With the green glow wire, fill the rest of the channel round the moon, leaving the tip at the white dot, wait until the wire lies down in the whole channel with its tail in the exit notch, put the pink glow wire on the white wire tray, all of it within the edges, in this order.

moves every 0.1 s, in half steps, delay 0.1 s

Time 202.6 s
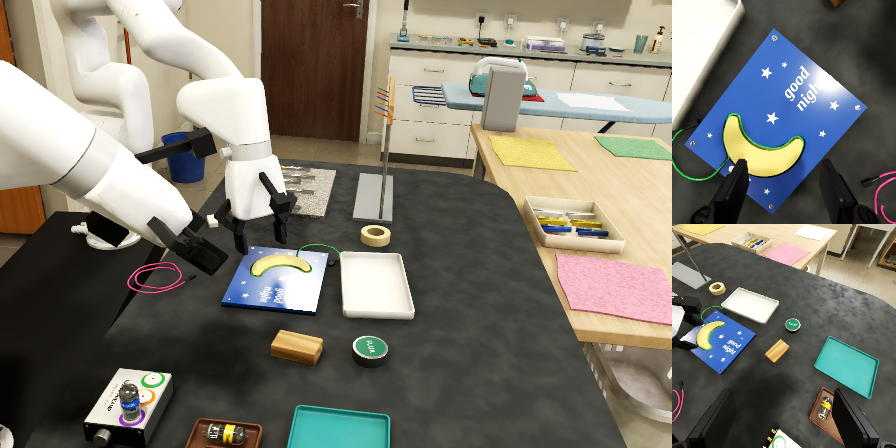C526 R466583400564570532545500411089e325558360 L471624476516597481419502442071e388527556

L471486501485490492500
hold
hold
R500500500
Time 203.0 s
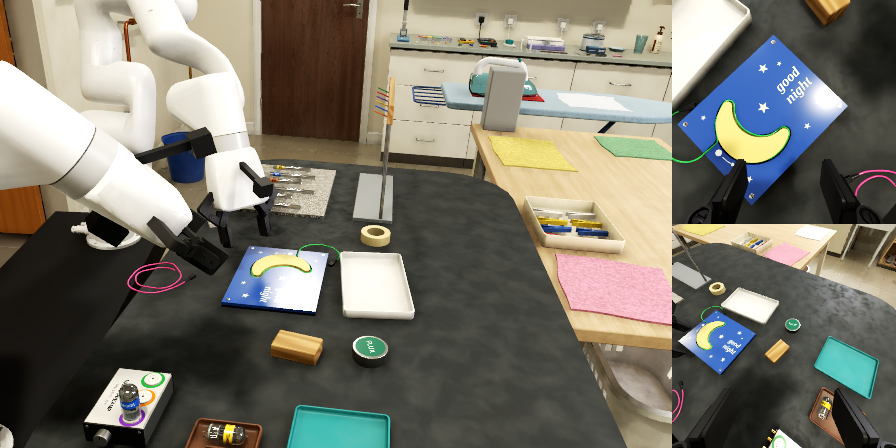C526 R466583400564570532545500411089e325558360 L467622477522594473423500437071e388528565

hold
L478502498495498496496
L438500489485498485500
L403500483475498479492
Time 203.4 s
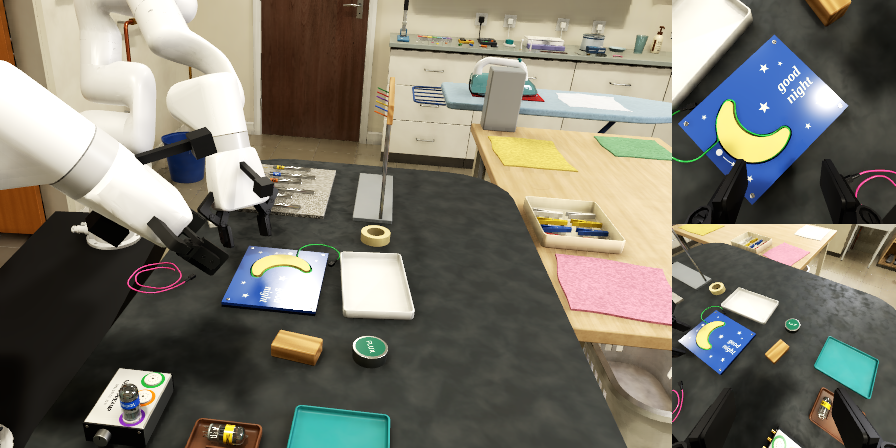C526 R466583399564570532545500411089e325557360 L466622477522594473423500436071e387528566

L391498478472498476500
L392500480473498478495
L392500480475498477500
L403500483475498479496
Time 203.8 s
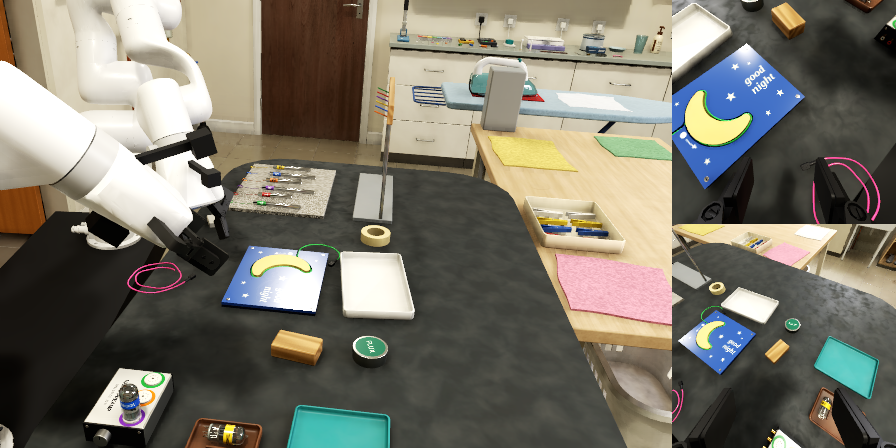C526 R466583400563570532545500411089e326557360 L444621473538581456424501435058e372529576

L423504486482500487500e422498464
L443506491489500492500e458500477
L455506492492500493500e490502498
L457502491491500491500e506504520
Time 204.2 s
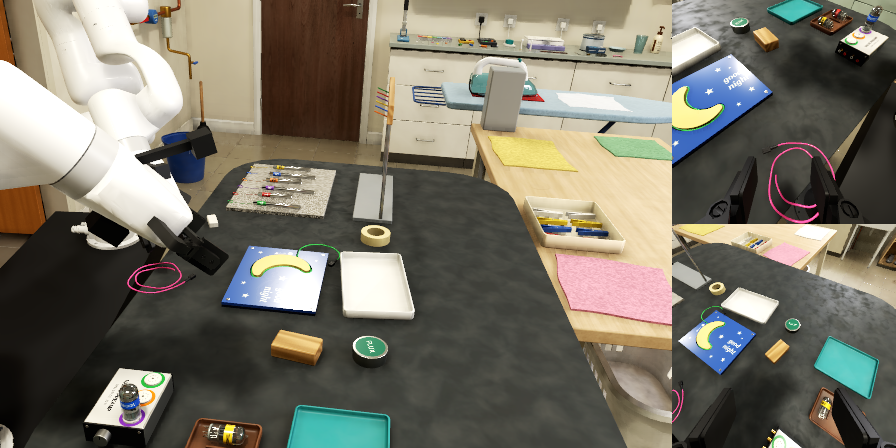C526 R466583400563570532545500411089e325557360 L429622470546572448425501434054e361529572

L451502487487498489495e520510546
L425500483480498483500e533520573
L422500484480498483500e539522570
L450496490e528516544
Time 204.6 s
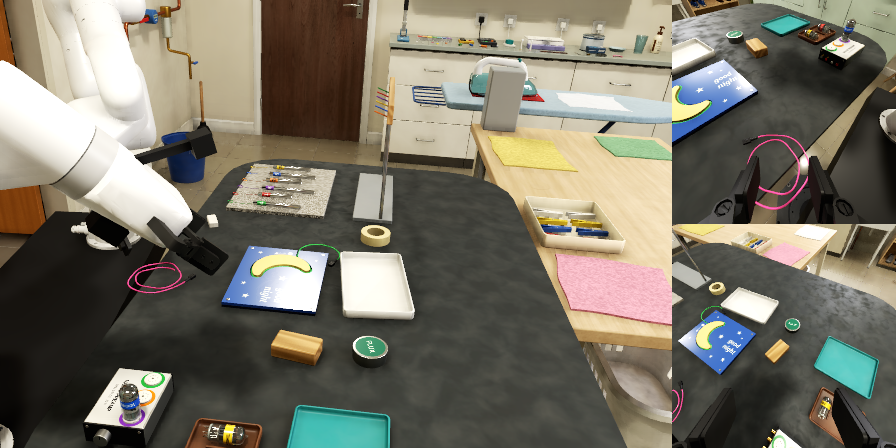C526 R466583399564570532545500411089e325557360 L416622468552561441425501434049e366533583

Le512506514
hold
hold
L509522491500512500488e541486474
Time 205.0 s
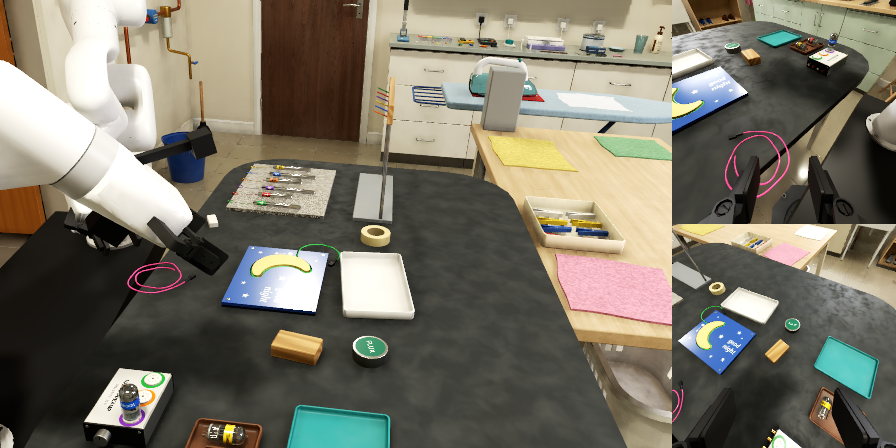C526 R466583400564570532545500411089e325557360 L413622467555558439425500433049e367533585

L516544483501522502480e576476451
L519556481501524502500e586476439
L516546483501520502500e569486446
L510538488
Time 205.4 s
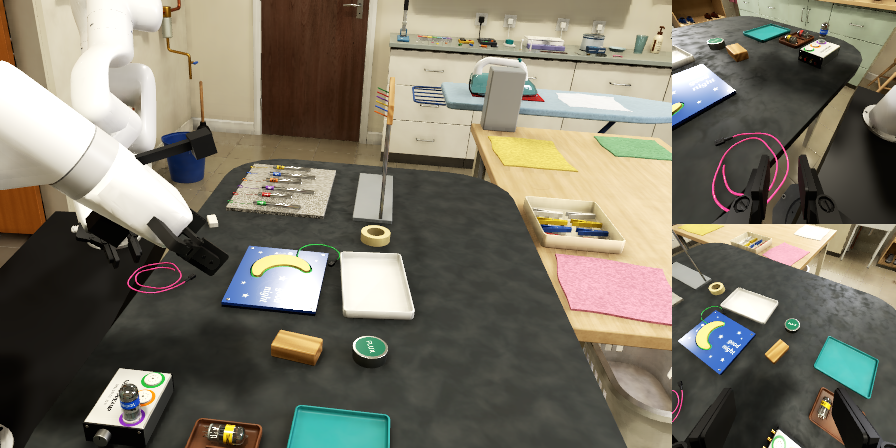C526 R466583400564570531545500411089e325557360 L415628464547558434419500442029e378530578

L507528492
L501524497
L504522498499500498500
L501514497
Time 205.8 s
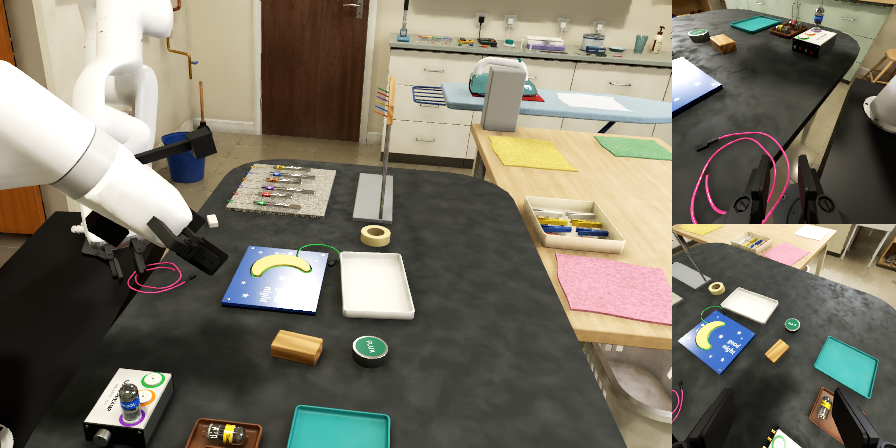C526 R466583399564570531545500411089e325557360 L417635463543559432416500446029e384528571

hold
L500500500
L498500501500500500471
hold
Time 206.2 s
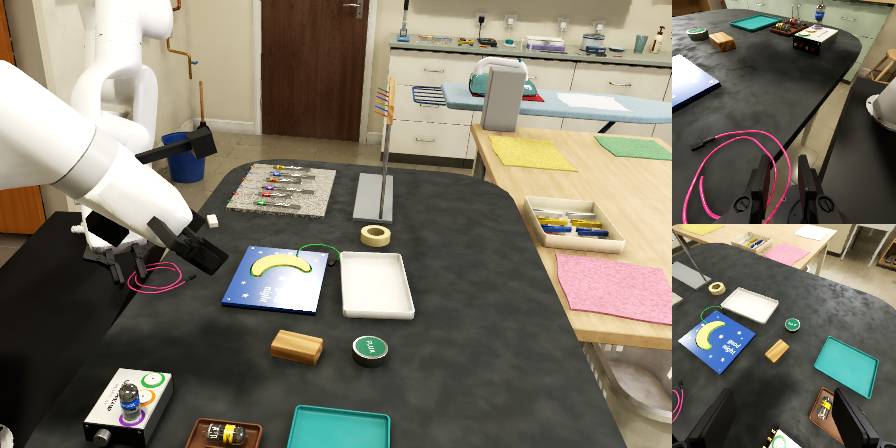C526 R466583400564570532545500411089e325557360 L417636462544558432416500446029e385528568

hold
hold
hold
hold
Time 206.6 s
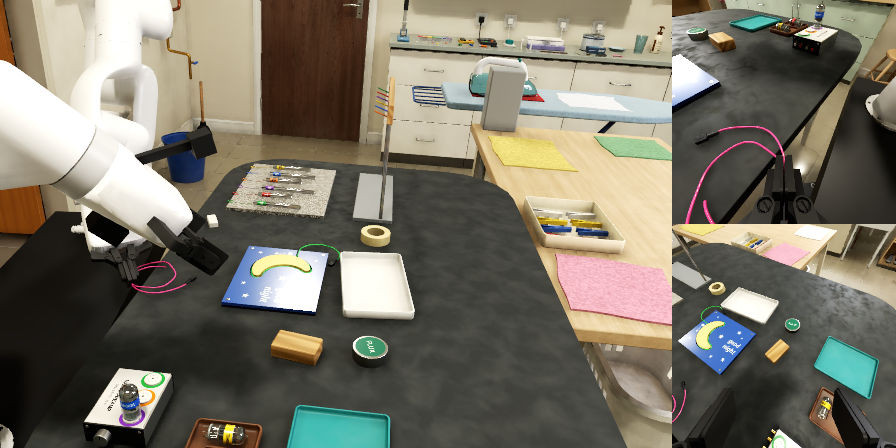C526 R466583400564570532545500411089e325557360 L417636462544558432416500446001e385528568

hold
hold
L503482501
L506464499
L514450497
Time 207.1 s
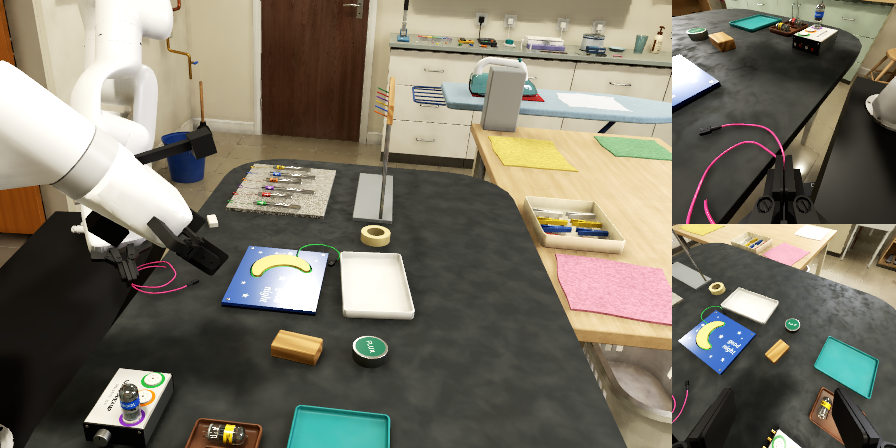C526 R466583399564570532545500411089e325557360 L416636462544558432416500446001e385528570

L518450495
L525446496
L525450496
L518466495
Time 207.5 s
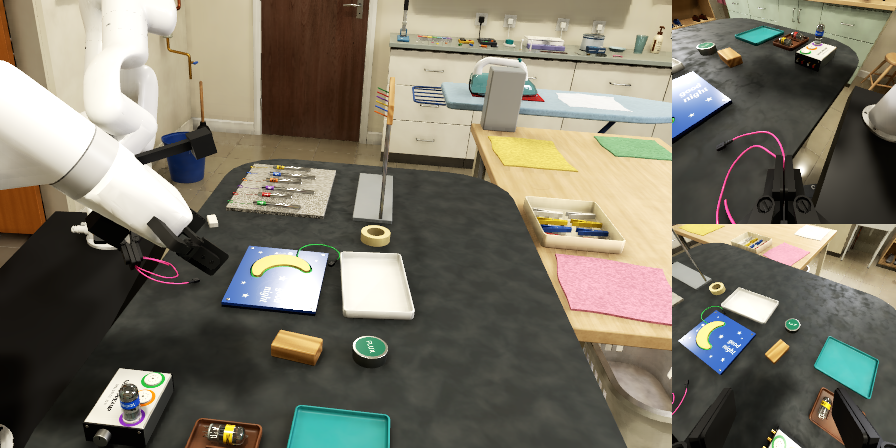C526 R466583400564570532545500411089e325557360 L421624462544558432416500446001e382530578

hold
hold
hold
hold
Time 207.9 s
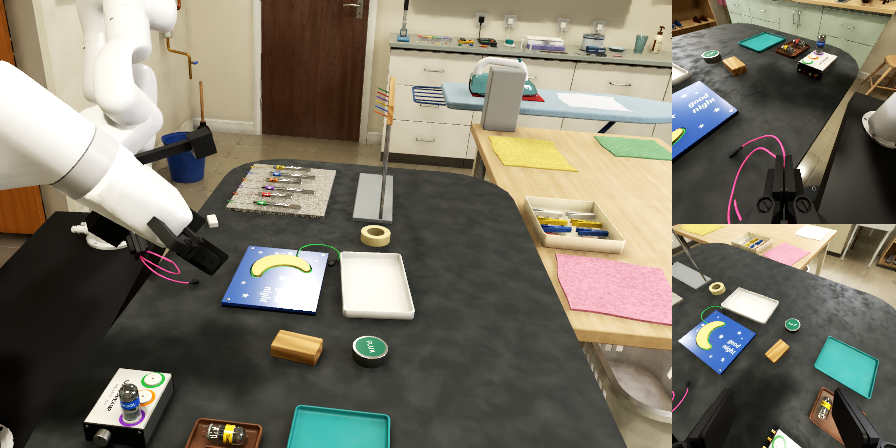C526 R466583400564570532545500411089e325557360 L422622461544558432416500446001e381530579

hold
hold
hold
hold
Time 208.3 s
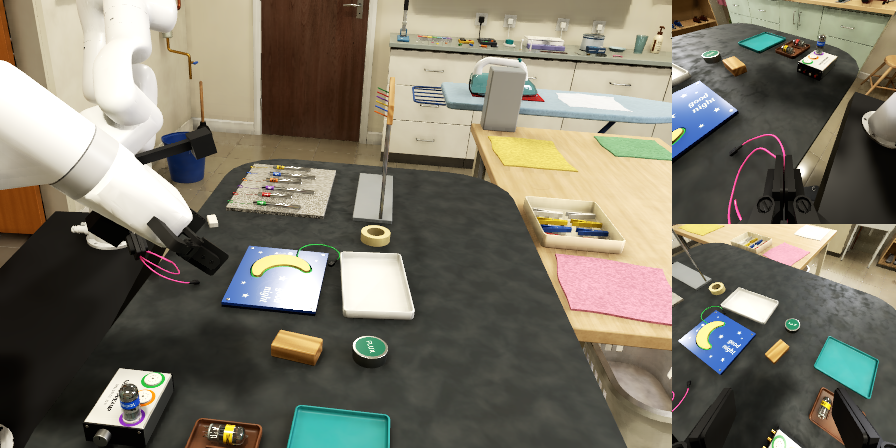C526 R466583400564570532545500411089e325557360 L422622461544558432416500446001e381530579

hold
L517468502504496503500
L532438501505490506500
L544416497503486505500e435502509
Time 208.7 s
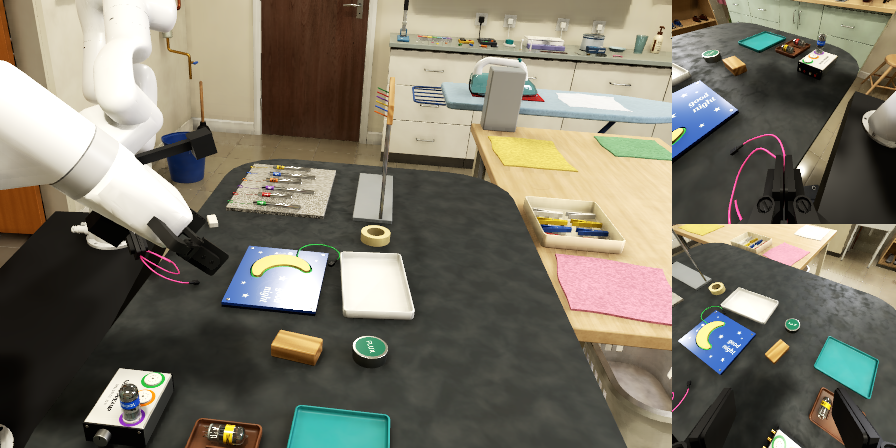C526 R466583400564570532545500411089e325557360 L423621462544560433416500446001e380530579

L541422497503488505500e451508519
L545418499502488504500e484520547
L546416501502488504500
L549424504503484505500
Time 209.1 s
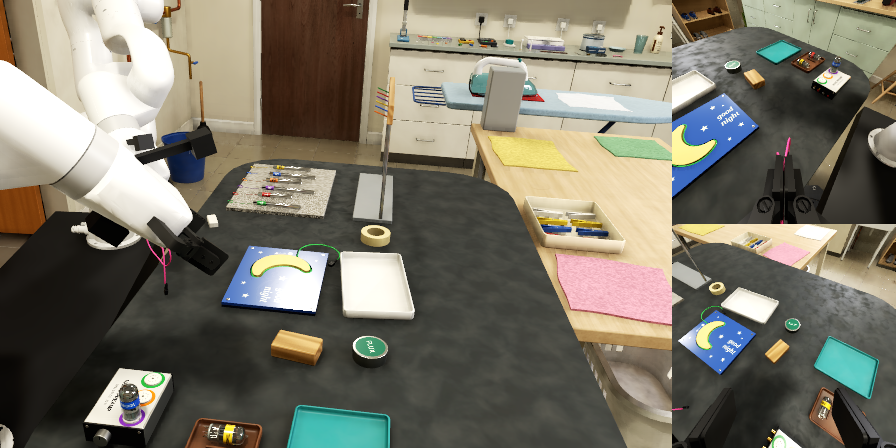C526 R466583399564570532545500411089e325557360 L432603461548563439422499437001e372533586

L558434503504480507500
L569456502505476506500
L584468501505472506500
L596488502507468505500e507472435
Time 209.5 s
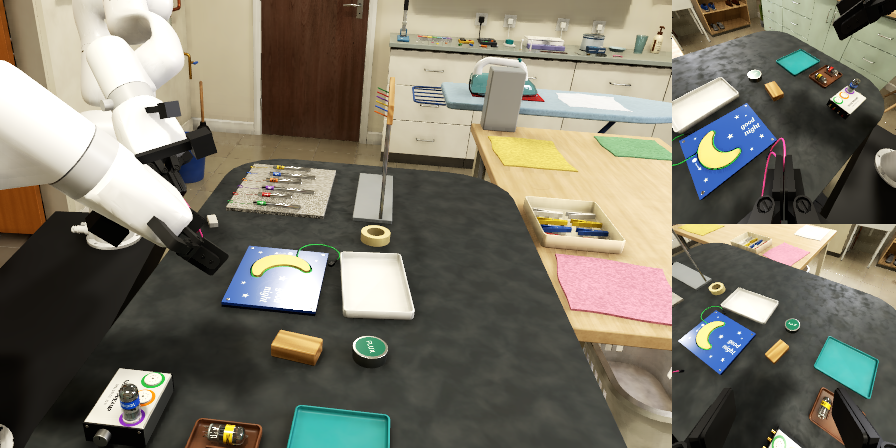C526 R466583400564570532545500411089e325557360 L444591462553567448432498427001e376533586

L605494502506464503500e506468420
L607502503505462502500e508472412
L606502501504462500500e515476411
L607502503504462498500e517482408
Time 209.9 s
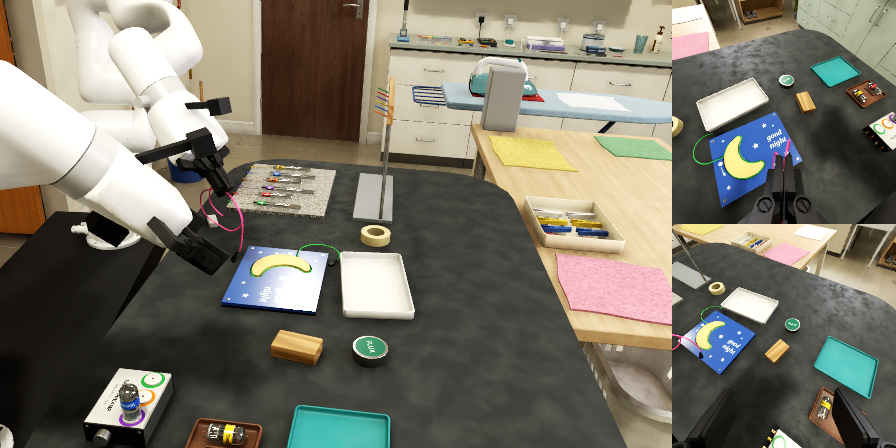C526 R466583400564570532545500411089e325557360 L462590462560571463448499414001e377529574

L606500501504462498500
L609502502503462496500
L606500501501462493500
L606502501500462491500
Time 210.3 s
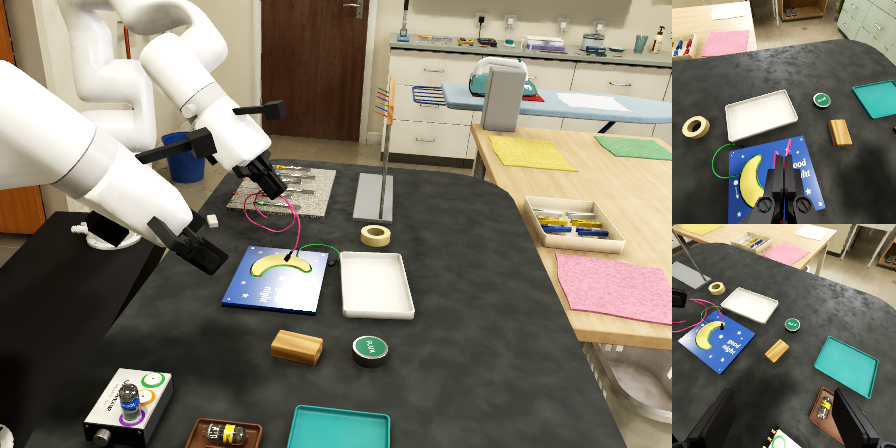C526 R466583400564570531545500411089e325557360 L483591463568571481472502404001e382526555

L606500501499464489500
L606500501500464487500
L606500501499464485500e539532405
L608500500498466483500
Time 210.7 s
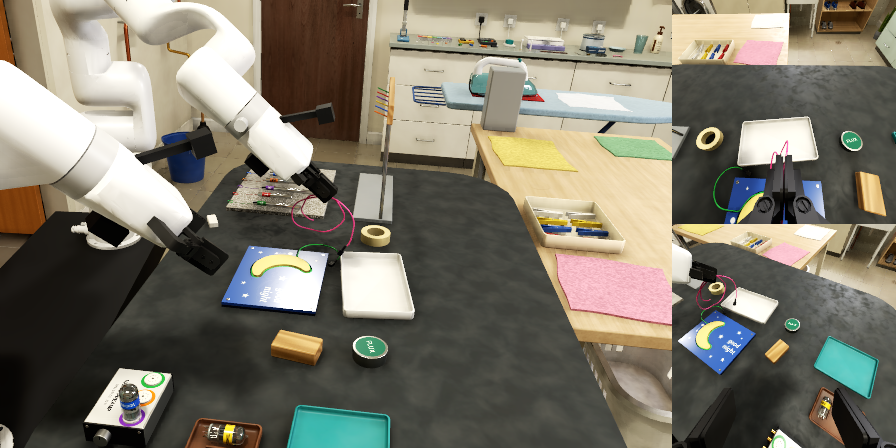C526 R466583400564570531545500411089e325557360 L506591463575566502500503400001e389530531

L607502503497466481500
L580502501499476485500
L538500498
hold
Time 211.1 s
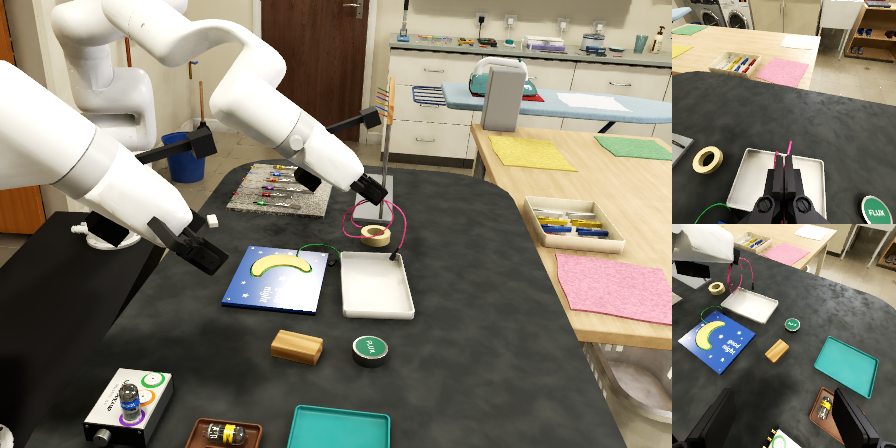C526 R466583400564570532545500411089e325557360 L524591463580558516519501402001e396538518

L500498500499500498500
hold
hold
hold
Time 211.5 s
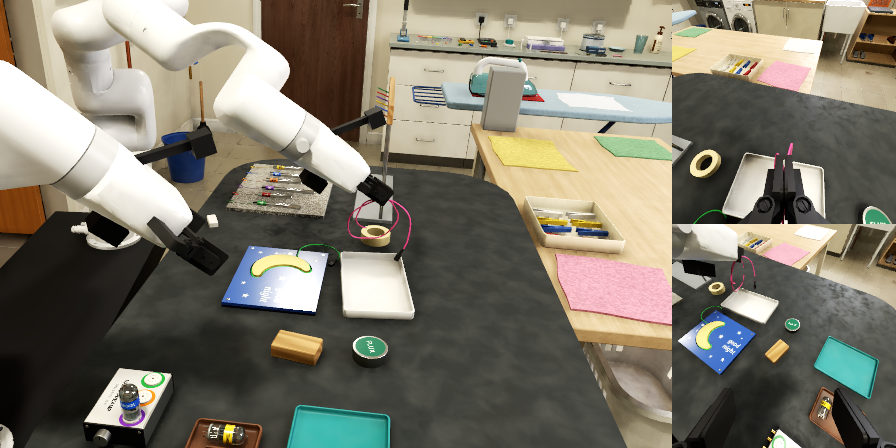C526 R466583399564570532545500411089e325557360 L524591463580558516520500402001e396538518

hold
hold
hold
hold
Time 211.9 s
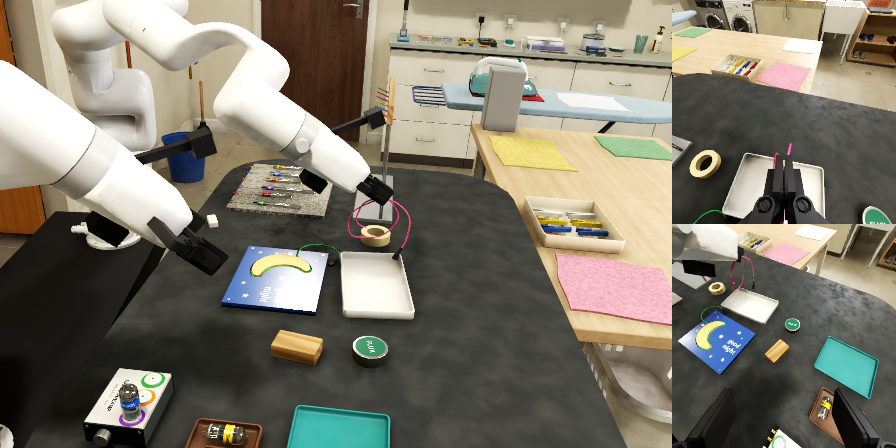C526 R466583399564570532545500411089e325557360 L524591464580558516520500402001e396538518

hold
hold
hold
L503516528500498500500
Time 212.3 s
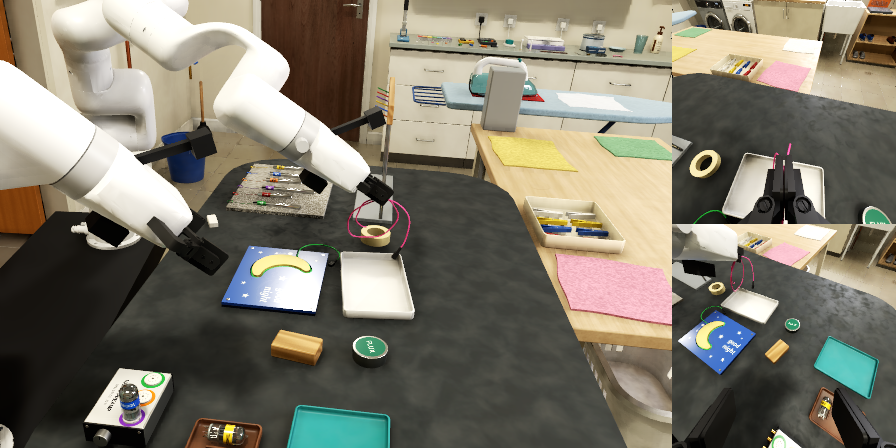C526 R466583399564570532545500411089e325557360 L524591464580558516520500402001e396538518

L504532555500496500500e499490519
L505546574500494500500e500488522
L506544563499496498500e500492518
L501550540500498500500
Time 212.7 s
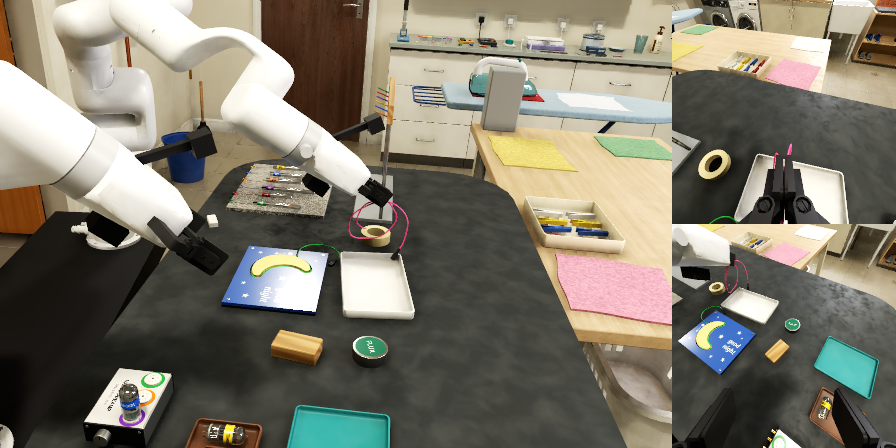C526 R466583399564570532545500411089e325558360 L525598475580557518522500403001e395536522

L503550523
L502548499
L500542475
L500534457
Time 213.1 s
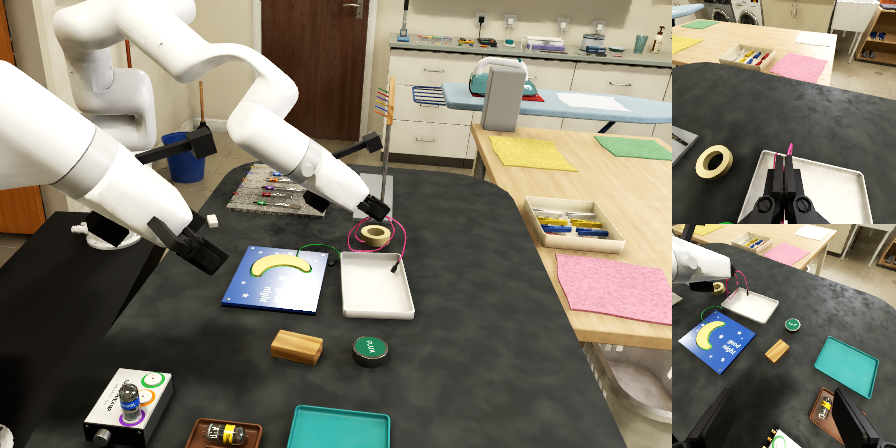C526 R466583400564570532545500411089e325557360 L525608476580558519523500403001e397538518

L503526449
L501526441e515528468
L501528441e517530468
L504530448e516532467
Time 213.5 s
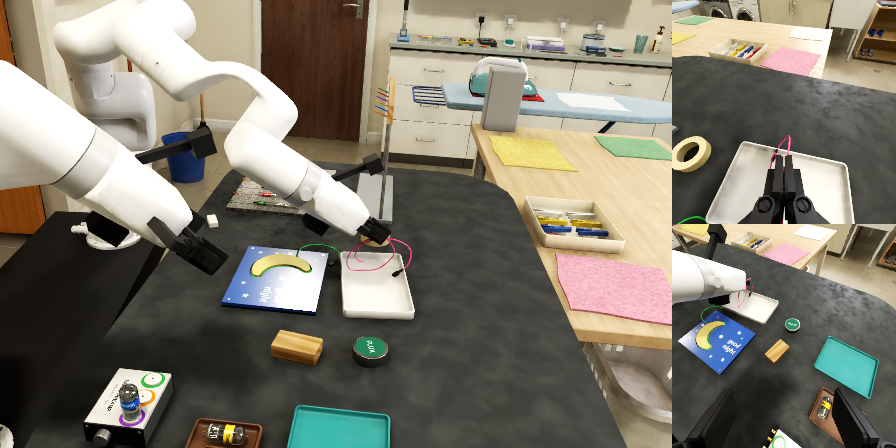C526 R466583400564570532545500411089e325557360 L526613465580558519523500403001e399544512

L504534451e515532468
L500540453
L501540459
L501540468
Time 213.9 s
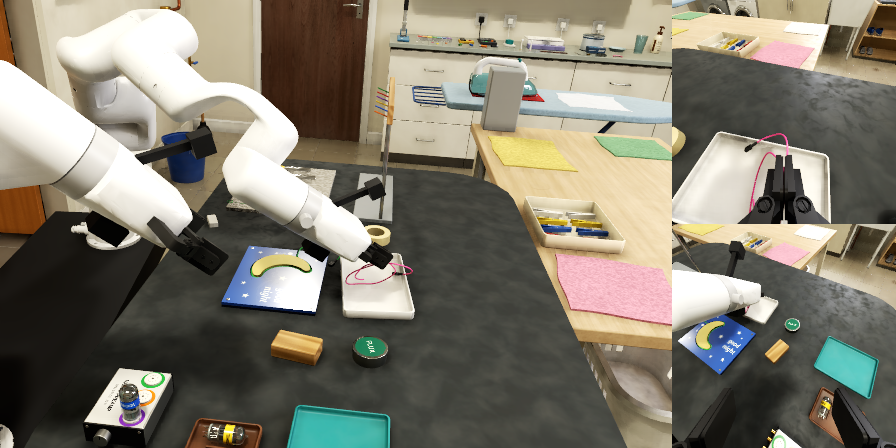C526 R466583400564570532545500411089e325557360 L526619457580558519523500403001e401548507

L500538475
L500524487
hold
hold
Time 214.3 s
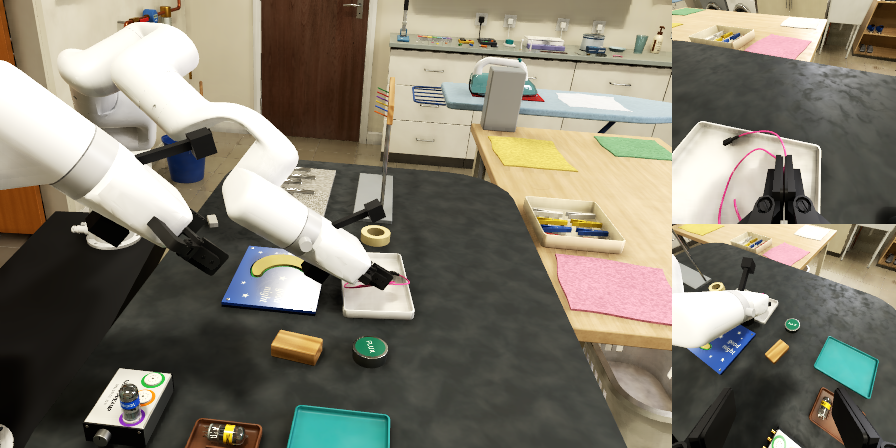C526 R466583400564570532545500411089e325557360 L527625453580557519523500403001e403554502

L500502500
hold
hold
hold
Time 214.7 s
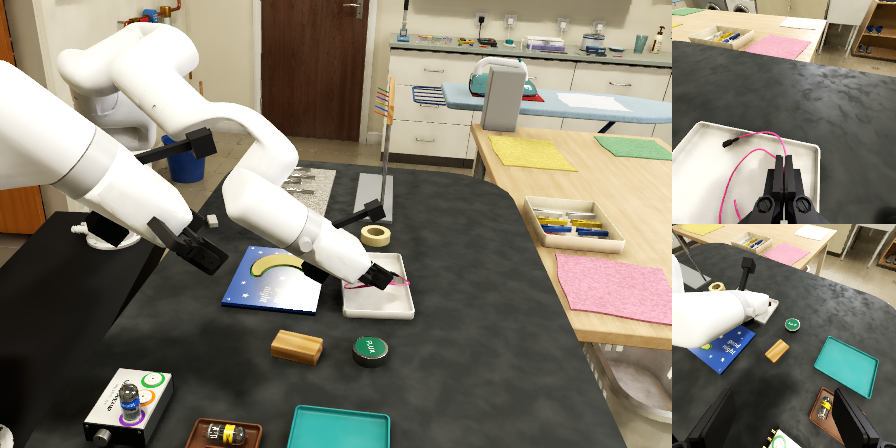C526 R466583400564570532545500411089e325557360 L527625453580557519523500403001e403554502

hold
hold
hold
hold
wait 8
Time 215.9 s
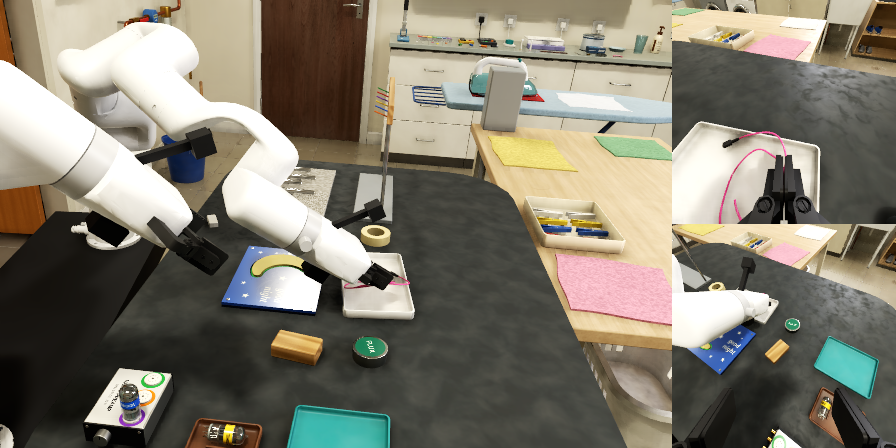C526 R466583400564570532545500411089e325557360 L527625453580557519523500403001e403554502

L501512497
L502524495
L502532495
L500526496
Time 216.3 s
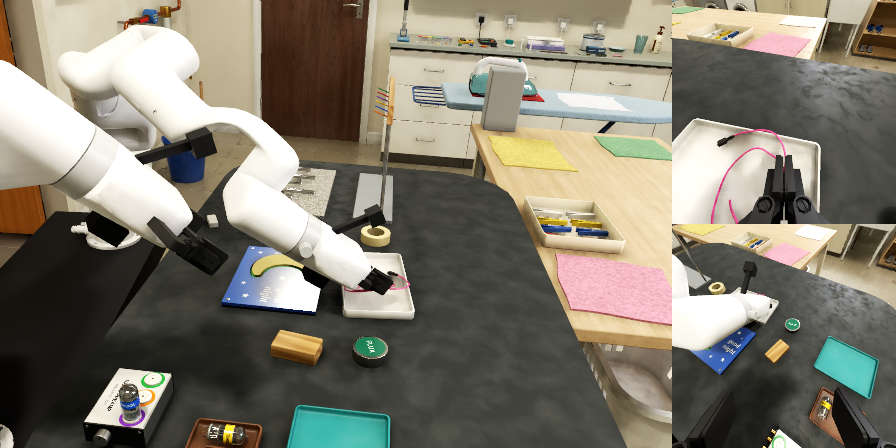C526 R466583400564570532545500411089e325557360 L527629452580558519523500403001e403555501

L500520496e506510495
L495520496e505508497
L493512495
L488506495
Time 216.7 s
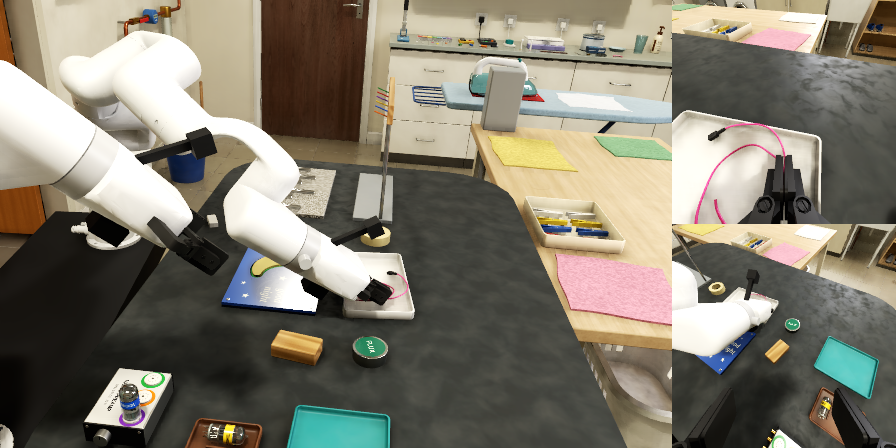C526 R466583400564570532545500411089e325557360 L527632451580557519523500403001e404557500

hold
L496502500500498500500
L502500504
hold
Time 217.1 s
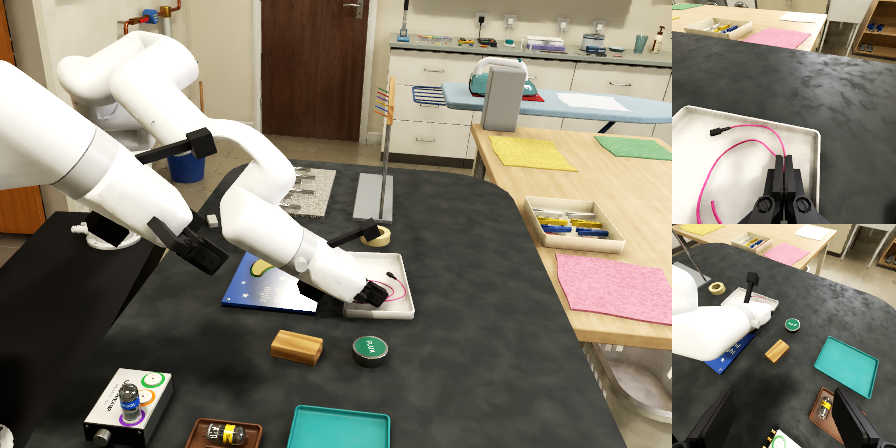C526 R466583400564570532545500411089e325557360 L525633451580557519524500403001e403557500

hold
hold
L500500500500500500518
L500496500
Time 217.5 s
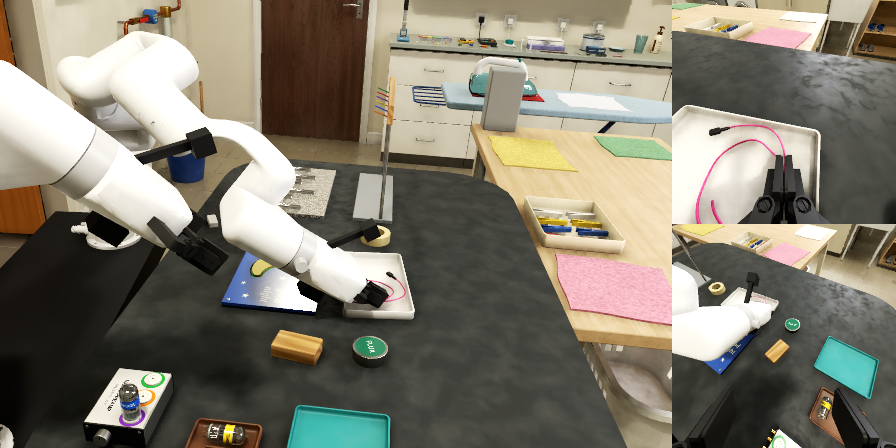C526 R466583400564570532545500411089e325557360 L525633451580557519524500403001e403557499

L496478500
L489456501500502500516
L471444509501506502500
L450448521500510504517e466434547
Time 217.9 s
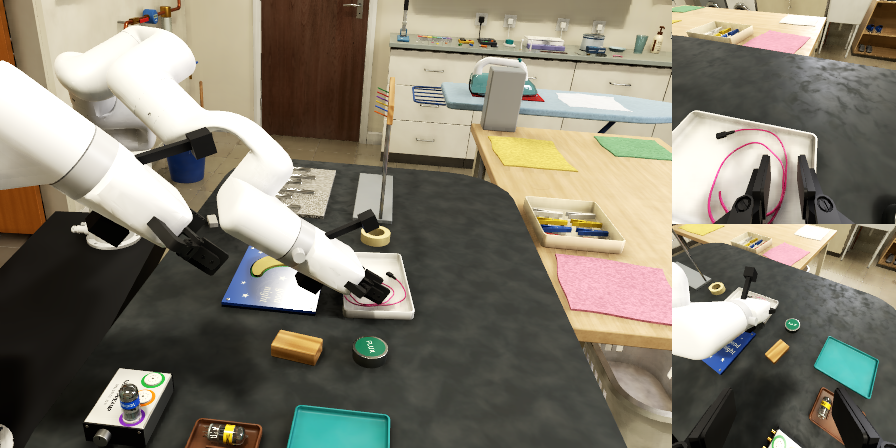C526 R466583400564570532545500411089e325557360 L524628451580557518523500403029e402555501

L428452535500514509500
L414452543500518509522
L404456546500522509500
L403462544500522509522
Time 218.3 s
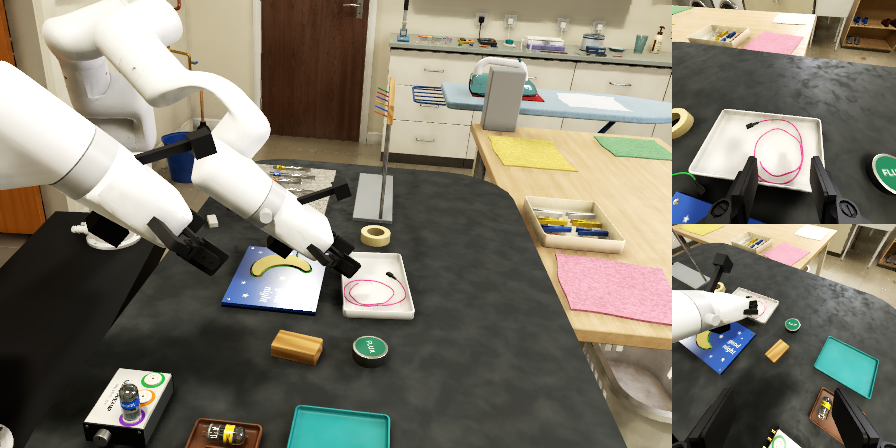C526 R466583399563570532545500411089e325557360 L509618457579561510512501401058e394541512

L406460549500522509500
L405460547500522509522
L403458548500522509500
L412460544499520507500e486480645
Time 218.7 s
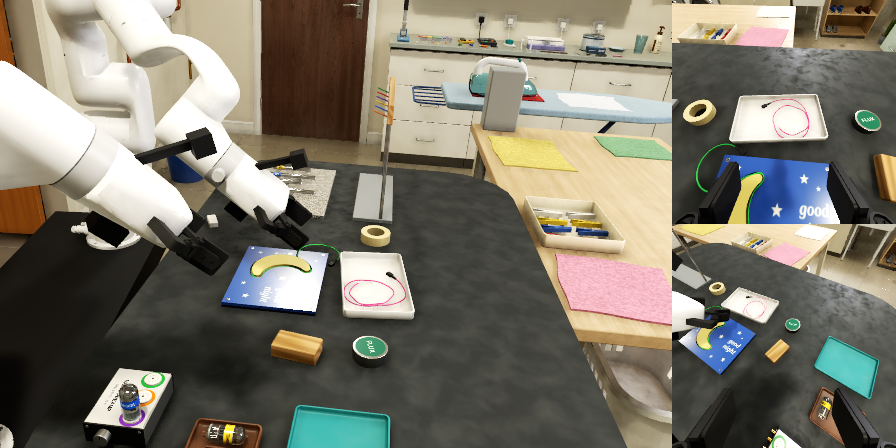C526 R466583400563570532545500411089e325557360 L490610466576565497496500400088e385529536

L441474529500512504500
hold
hold
hold
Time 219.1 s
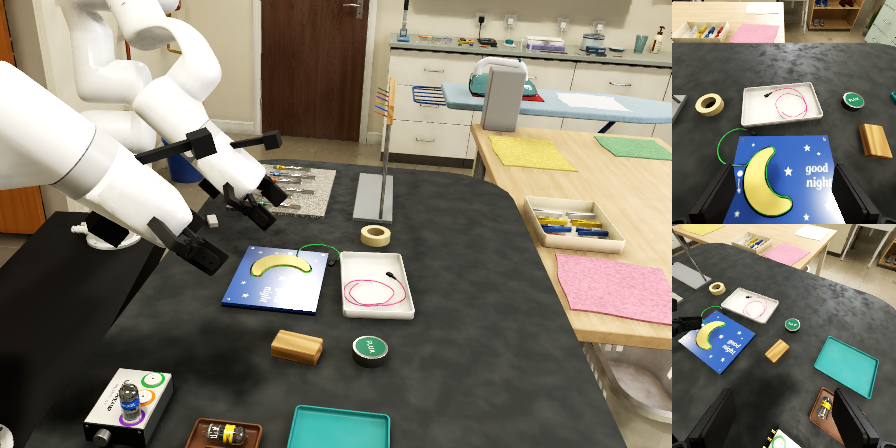C526 R466583400564570532545500411089e325557360 L480606471574567491488500401089e383526556

hold
L500500500
hold
hold
